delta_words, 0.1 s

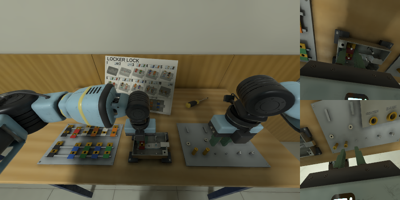R 242 341 175, 0 100 0, 100 0 1, 29. L -34 419 223, 1 100 -1, 100 -1 -1, 23. Base. Head 0 40. Camera 444, 0 64 77, 100 0 0

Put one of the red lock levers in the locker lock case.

L down 4 close 6 B500500500
